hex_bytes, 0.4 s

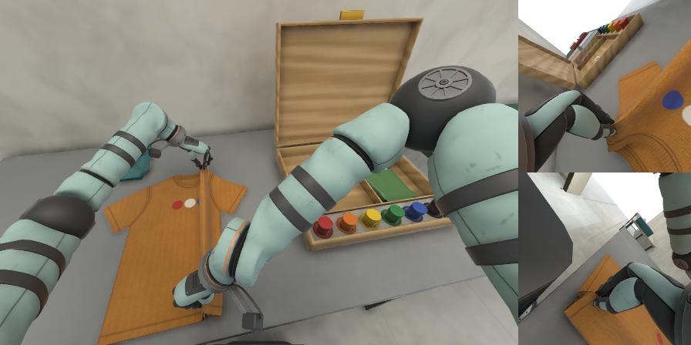R -114 447 77, 0 100 0, -98 0 -18, 0, tips 12 31 105, 17 43 106, 4 43 105. L -184 447 455, 0 100 0, -98 0 -18, 0, tips 12 -30 106, 16 -42 105, 3 -43 106. Base. Head 0 35. Camera 508, 0 72 69, 100 0 0

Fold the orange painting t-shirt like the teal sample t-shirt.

7F991B6BB800800800FE88008008008008008008008008007F89236B5800800800FFF800800800800800800800800800800800800800800
